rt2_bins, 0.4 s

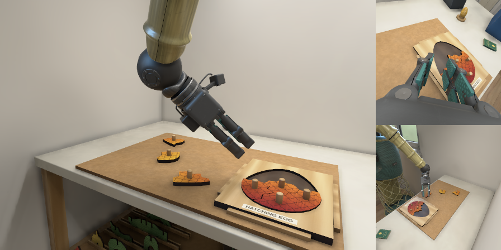R 783 -145 102, 46 -58 -67, -79 -62 0, 32. Camera 287 -280 256, 86 45 -23, 47 -88 3

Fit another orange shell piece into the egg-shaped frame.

0 169 191 132 128 127 127 74
